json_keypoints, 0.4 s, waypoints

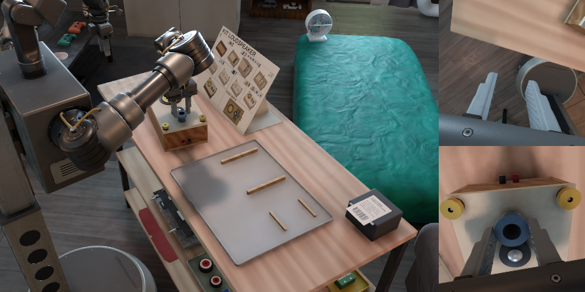R 509 23 935, 0 0 -100, -99 12 0, 41. L 402 400 1053, 0 0 -100, -3 -100 0, 36. Base. Camera -167 -1147 1892, 45 62 -64, 81 -58 1
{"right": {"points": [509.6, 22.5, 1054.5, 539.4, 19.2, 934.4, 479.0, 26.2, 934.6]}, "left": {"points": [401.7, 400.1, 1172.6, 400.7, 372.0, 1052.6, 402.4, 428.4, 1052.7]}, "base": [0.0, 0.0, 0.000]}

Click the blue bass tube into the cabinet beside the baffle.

{"right": {"points": [509.5, 22.4, 1046.5, 534.6, 19.7, 926.4, 483.9, 25.7, 926.6]}, "left": {"points": [402.1, 399.3, 1172.2, 400.9, 371.4, 1052.2, 402.8, 427.7, 1052.3]}}
